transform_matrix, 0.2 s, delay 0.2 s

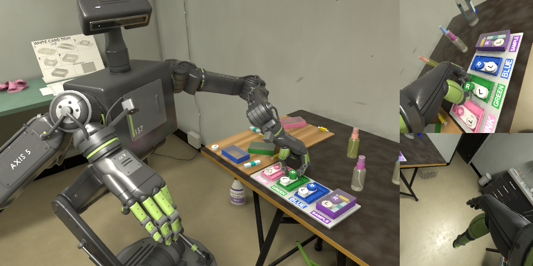R 381 -328 249, 0 0 -100, 100 0 0, 96, tips 15 -12 123, 21 106 124, 4 106 125, -13 107 122, -28 104 102. L 472 222 43, -1 0 -100, -91 -42 1, 22, tips 15 -29 124, 24 -65 125, 7 -66 125, -10 -43 56, -22 -42 50. Base. Camera 709 -628 620, -51 74 -44, 84 53 -8
right matrix: 0.000 1.000 -0.002 0.381 1.000 0.000 0.002 -0.328 0.002 -0.002 -1.000 0.249; gripper: 0.096; thumb: 0.015 -0.012 0.123; index: 0.021 0.106 0.124; middle: 0.004 0.106 0.125; ring: -0.013 0.107 0.122; little: -0.028 0.104 0.102
left matrix: 0.423 -0.906 -0.010 0.472 -0.906 -0.423 -0.001 0.222 -0.003 0.009 -1.000 0.043; gripper: 0.022; thumb: 0.015 -0.029 0.124; index: 0.024 -0.065 0.125; middle: 0.007 -0.066 0.125; ring: -0.010 -0.043 0.056; little: -0.022 -0.042 0.050
base: 0.000 0.000 0.000

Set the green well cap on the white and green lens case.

right matrix: 0.000 1.000 -0.003 0.381 1.000 0.000 0.002 -0.328 0.002 -0.003 -1.000 0.248
left matrix: 0.424 -0.906 -0.003 0.473 -0.906 -0.424 -0.002 0.222 0.000 0.004 -1.000 0.036; gripper: 0.007; thumb: 0.016 -0.038 0.122; index: 0.024 -0.062 0.124; middle: 0.007 -0.060 0.123; ring: -0.010 -0.044 0.055; little: -0.021 -0.041 0.051
